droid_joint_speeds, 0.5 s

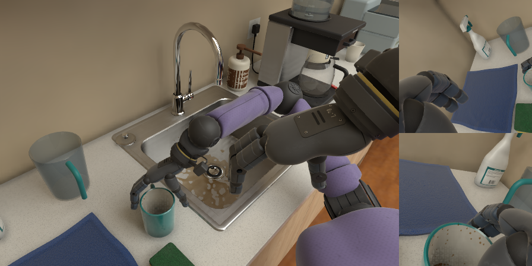R joints -22 121 54 110 99 -53 56, 586 -258 249, 1 32 -95, 100 0 1, 83, tips 17 -21 100, 26 97 104, 7 97 104. L joints 168 -14 -72 42 -82 115 -118, 407 -80 537, 0 0 -100, -100 0 0, 83, tips 17 11 104, 26 -92 107, 7 -92 107. Torso joints 151. Camera 509 146 789, -2 -78 -63, -100 0 3

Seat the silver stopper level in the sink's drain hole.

[0.18, 0.04, -0.01, -0.42, 0.17, -0.31, -0.15, 0.23, 0.000, 0.033, 0.009, 0.000, -0.043, 0.005, 0.000, -0.042, 0.004, 0.00, 0.00, 0.00, 0.00, 0.00, 0.00, 0.00, 0.00, 0.000, 0.000, 0.000, 0.000, 0.000, 0.000, 0.000, 0.000, 0.000, 0.000]
